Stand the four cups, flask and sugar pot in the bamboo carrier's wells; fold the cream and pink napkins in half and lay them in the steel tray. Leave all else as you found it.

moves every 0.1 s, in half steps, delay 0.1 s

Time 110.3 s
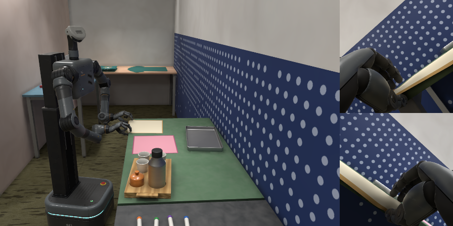C518 R428683706582556507556417505021t517526624i525564625m506565624r487540567e356638624 L424683765583556507444583495020t517472624i525434624m506437625r487460567e360621827

R497496500t500505500i500495500m500495500 L497494500i500505500m500505500
R497496500t500505500i499494500m500495500 L496496499i499507500m500505500
R497494500t500506500i499495500m500495500 L496496499i499506500m500505500
R497494500t500506500i499494500m500495500 L497494500i499506500m500505500
R497494500t500506500i499494500m500495500 L497494500i499507500m500505500
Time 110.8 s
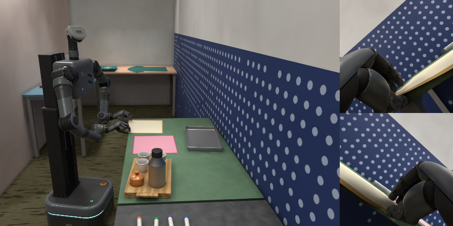C518 R427681706582556507556417505007t517533624i524556625m506557625r487540566e355638623 L423681765583556507444583495014t517474624i525441625m506444625r487460567e360620828

R497496500t500507499i499494499m500495500 L497496500t500498500m500502500
Rt500508499i499494499m500495500 Lt500493499i500503499m500502499r500500499
Rt500508499m500494500 Lt500495500i500505499m500503500
Rt501506498i500498499m500498498 Lt500494500i500505499m500505500
R501498499t501511497i500495498m500495497r500500499 L500498500t500495500
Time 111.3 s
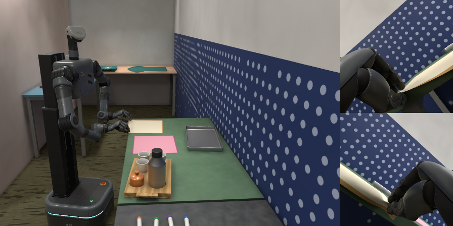C518 R427681706582556507556417505000t516536625i524551625m506552626r487540566e355637623 L422681765583556507444583495003t517469624i524449625m506449625r487460566e360619828

R501496499t502516495i499492497m500492496r500500497 L500496500t500494500
R503490500 L501490501t500494500
R503484500t502516495r500500497 L503486500t500494500
R504482501r500500497 L503482500t500493500
R506482500r500500497 L506480500t500492499e510488507
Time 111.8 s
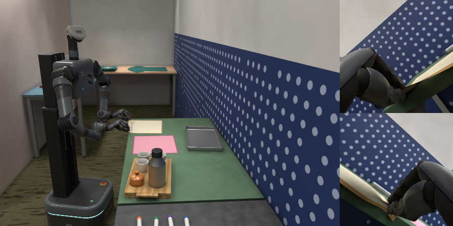C518 R427678706582556507556417505000t516536625i524550625m506552626r487540563e355637622 L422678765583556507444583495000t517464625i524450625m506452625r487460566e360618829

R504486501r500500497 L506486500t501493498i500504499m500503499
Rr500500497 L503494500t501489496i499507497m500505497r500500498
R500498500 Lt501486495i499509497m500507497r500500497
Rr500501498 Lm500506497r500500497
Lr500500497
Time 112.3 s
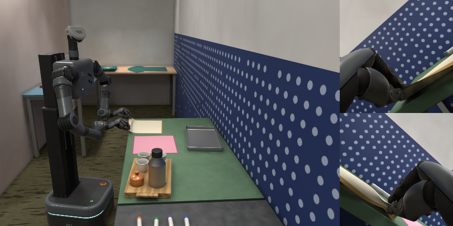C518 R428676706582556507556417505000t516536625i524550625m506552626r487540558e355636621 L423676765583556507444583495000t516463624i524451625m506453625r487460564e361616830

Rr500501499 Lr500500497
Rr500501499 Lr500500497
Rr500501499 Lr500500497
Rr500501499
L501502499r500499498
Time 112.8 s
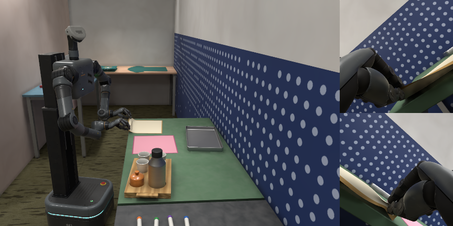C518 R428676706582556507556417505000t516536625i524550625m506552626r487542557e355636621 L423676765583556507444583495000t516462624i524450625m506453625r487460559e361616830

Lr500499498
L500500500
Lr500499499
R501498501 L500498500
R510492501 L508490500r500498499
R520482502 L520482502
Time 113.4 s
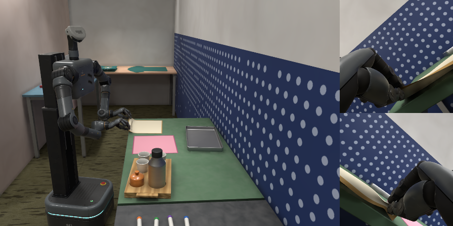C518 R428676706582556507556417505000t516536625i524550625m506552626r486543556e355636621 L423676765583556507444583495000t516462624i524450625m506453625r487458557e361617830

R531474502 L531474502
R540466502500500503500 L541464503500500503500
R547456503500500506500 L548454505500500506500
R554450505500500508500e530486495 L554446505499500507500
R558446506499500510500e534484497 L559440505499500510500
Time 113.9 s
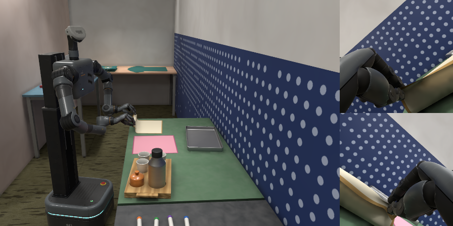C518 R438666707581559507558419505000t516536625i524550625m506552626r486543556e359635620 L434666766581558507442581495000t516462624i524450625m506453625r486457556e364611833

R561442506499500513500e531486499 L561436506499500513500
R562440504499500516500e531486502 L561434506499500516500
R562438504499500516500e537486505 L561434506499500516500
R561438506499500516500e540484508 L562434504499500516500
R559438505499500516500e543482511 L561432503499500516500
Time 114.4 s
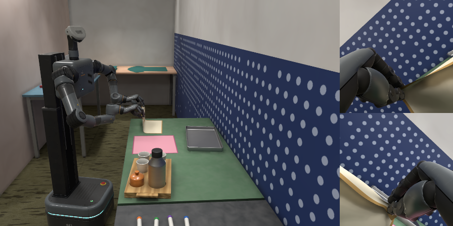C518 R455651708572569506569428506000t516536625i524550625m506552626r486543556e368631621 L450649767572569506431572494000t516462624i524450625m506453625r486457556e370596837

R557434502499500518500e545478510 L557428502497500517500
R551430499498500520500e547472509 L551424502498500520500
R544424498499500521500e550466509 L545418499499500521500
R538422495499500524500e553460509 L540418496499500524500
R537420494498500526500e555456512 L537420494498500526500
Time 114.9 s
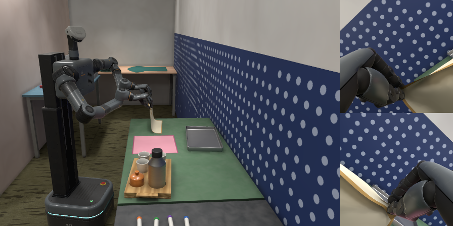C518 R469633708558581505581442507000t516536625i524550625m506552626r486543556e381624623 L464629767558581505419558493000t516462624i524450625m506453625r486457556e375579839

R537420494498500526500e554454516 L535422492498500526500
R531428488498502523500e546454513 L534428488498500523500
R524438481498502520500 L528436480498500520500
R514452466499502518500 L519452466499502518500
R503462448499504516500 L512464450499504516500
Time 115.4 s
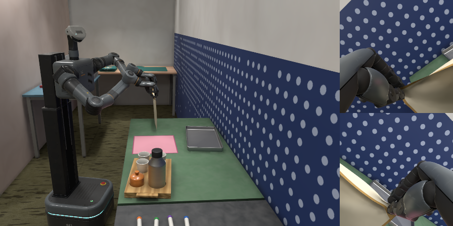C518 R476614704539592503592460507000t516536625i524550625m506552626r486543556e393612626 L472610763539592503408540493000t516462624i524450625m506453625r486457556e380569837

R494474431500506511500 L506474433500506511500
R487484421500508511500 L500482422502506510500
R483488414500508511500e469488451 L498486415500506508500e576530453
R481486415500508508500e467486451 L498488415499508510500
R482488418500508508500e465488455 L496488418499508510500
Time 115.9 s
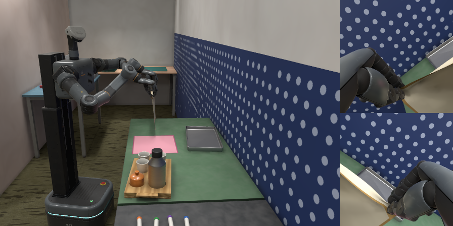C518 R473608684529596501596471502000t516536625i524550625m506552626r486543556e389608617 L473604743529596501404529498000t516461624i524450625m506453625r486457556e397577828

R483488423499508510500 L497488422500508508500
R487488432499506510500 L499490432500506508500
R489492445499504507500 L498492445500504506500
R492494459499504504500 L498494459499504504500
R494494472500504503500 L498496473
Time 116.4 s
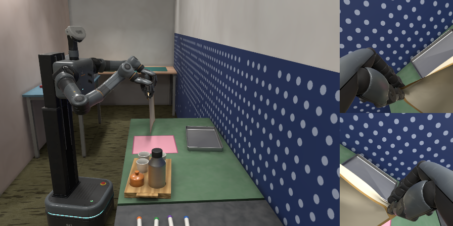C518 R469605666522598499597478496000t516536625i524550625m506552626r486543556e381605607 L472602725522598500402522504000t516461624i524450625m506453625r486457556e412581813

R496496487500502503500 L498498487
hold
R501500501
hold
hold
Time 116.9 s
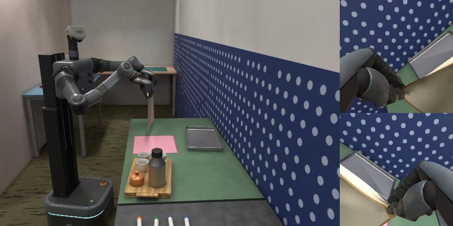C518 R468605663521598499598479495000t516536625i524550625m506552626r486543556e379604605 L472601722521598499402521504000t516461624i524450625m506453625r486457556e415581810

L500498500501500501500
hold
L500500500 B500500496
B500500485
B500500470
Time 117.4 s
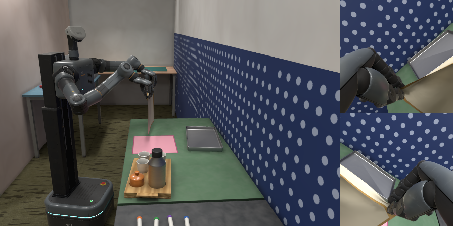C518 R468605663521598499598479495000t516536625i524550625m506552626r486543556e379604605 L472601721521598499402521505000t516461624i524450625m506453625r486457556e415581810

R499500496 L499500496 B500500454
L498498493 B500500443
R497500494 B500500435
R497500497 L500500497500502500500 B500500430
L500500500 B500500427
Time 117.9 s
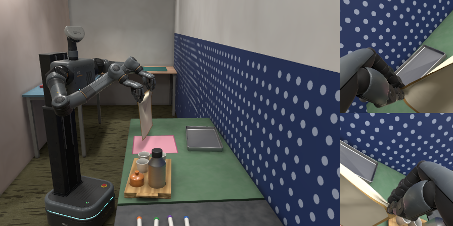C518 R455605635520598495595479476000t517537624i524550625m506550625r486543556e359604598 L470601693520598495405521524000t516461624i524450625m506453625r486457556e430581793

B500500427
B500500431
B500500437
B500500448
B500500460
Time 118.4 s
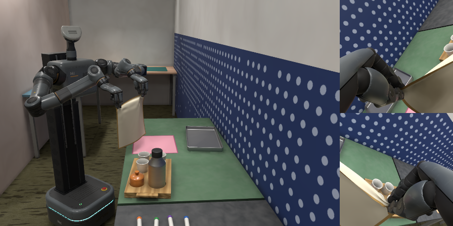C518 R429605605518598490585479452000t517538624i524551625m506549625r486543556e326604593 L459601656518598490415520548000t515461624i524450625m506453625r486457556e446581763

L501500504 B500500474
R503498503 B500500489
R504500504 L503500506 B503500504
B511500519
B521501534
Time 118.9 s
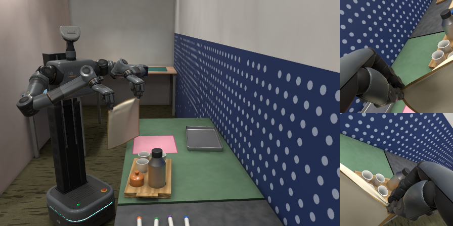C518 R423605599518598489583479448000t517538624i524551625m506549625r486543556e316604593 L456601649518598489418521553000t515461624i524451625m506453625r486457556e450581753

R510502498 L508504500499498501500 B529501547
B536502557
B541502565
R501500504 B545503571
B546503573
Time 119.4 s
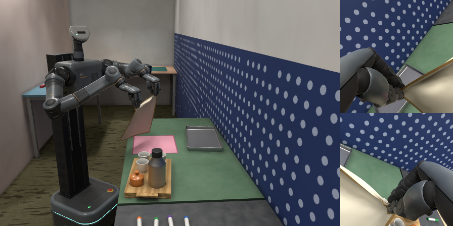C518 R462605612519598493591479465000t517538624i524550625m506549625r486543556e353604585 L483601667519598492408521534000t515461624i524450625m506453625r486457556e455581767

L500500503 B546503572
L500500503 B544503568
B540503563
B534502553
B527502540
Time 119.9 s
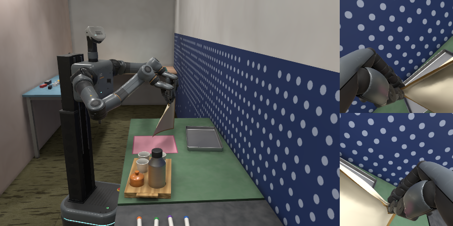C518 R505605639520598498597480490000t516538624i524550625m506549625r486543556e409604585 L511602698520598498403520509000t516461624i524450625m506454625r486457556e458581787

R494496497 L493496499 B519501527
B510501514
R494496494 L494496494
L494496494
hold
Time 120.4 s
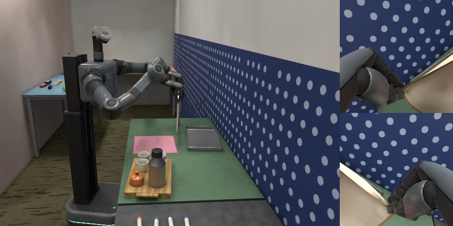C518 R516605647520598499598480497000t516538624i524550625m506549625r486543556e428604588 L518601706521598499402521502000t516461624i524450625m506454624r486457556e458581793

R499500501
hold
hold
hold
hold
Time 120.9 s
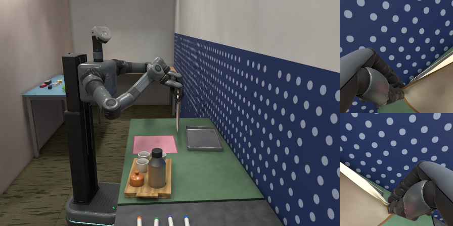C518 R515605647520598499598479497000t516538624i524550625m506549625r486543556e427604587 L517601706521598499402521502000t516461624i524450625m506454624r486457556e458581793

B500500500
hold
hold
hold
hold
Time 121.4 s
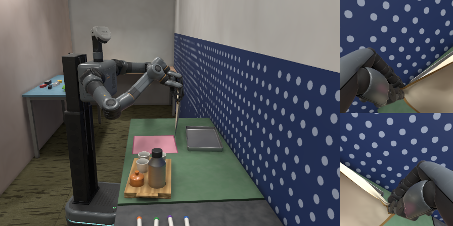C518 R515605647521598499598479497000t516538624i524550625m506549625r486543556e427604588 L517601706521598499402521502000t516461624i524450625m506454624r486457556e458581793

hold
hold
hold
hold
hold
R503512500 L501510501
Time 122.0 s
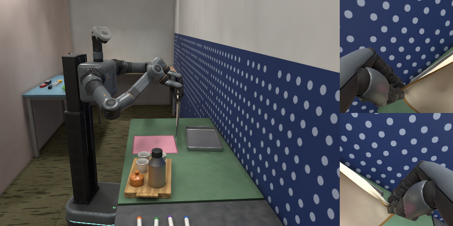C518 R515605647521598499598479497000t516538624i524550625m506549625r486543556e427604588 L517601706521598499402521502000t516461624i524450625m506454624r486457556e458581793

R506526500 L504522501
R510540501 L507534501
R511548503 L510542501
R517552503500498500500 L516546501
R523550502 L520546502500498500500
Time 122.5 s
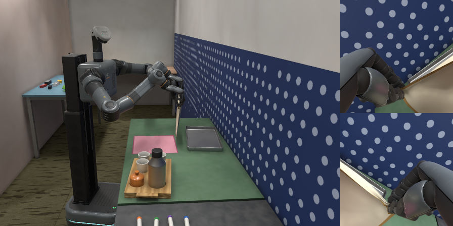C518 R518614648520598499598480497000t516538624i524550625m506549625r486543556e426607588 L519609706521598499402521502000t516461624i524450625m506454624r486457556e458584794

R534538502 L531534499
R547522501 L544522501
R558512500 L558512500e511498486
R565508499 L565508499e517496477
R569506500 L569506497e518500473
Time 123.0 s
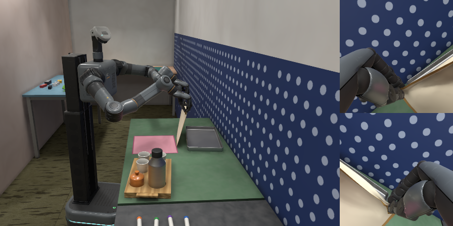C518 R530622648520598500598480498000t516538624i524550625m506549625r486543556e429609592 L531616707520598500402520502000t516461624i524450625m506454624r486457556e459587791

R571508499500500497500 L568508499e516500474
R569506497 L569506500
R568506499 L569506500
R569506500 L568506499
R566508500 L568508499500500497500
